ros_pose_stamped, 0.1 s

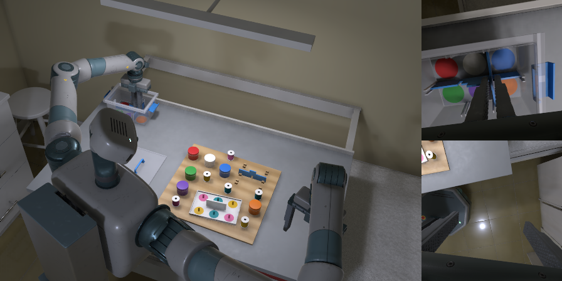R 334 -502 363, 0 0 -100, 0 -100 0, 128. L 659 559 47, 0 0 -100, 34 -94 0, 12. Base. Camera -430 -724 1431, 57 44 -69, 64 -77 4
right_pose: {position: {x: 0.3338, y: -0.5020, z: 0.3626}, orientation: {x: -1.000, y: 0.000, z: 0.001, w: 0.000}}
right_gripper: {position: 0.1280}
left_pose: {position: {x: 0.6587, y: 0.5590, z: 0.0471}, orientation: {x: -0.985, y: -0.174, z: 0.001, w: 0.000}}
left_gripper: {position: 0.0117}
base: {forward: 0.0000, left: 0.0000, turn_left: 0.000}

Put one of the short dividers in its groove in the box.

right_pose: {position: {x: 0.3339, y: -0.5018, z: 0.3627}, orientation: {x: -1.000, y: 0.000, z: 0.001, w: 0.000}}
left_pose: {position: {x: 0.6591, y: 0.5567, z: 0.0810}, orientation: {x: -0.986, y: -0.166, z: 0.001, w: 0.000}}
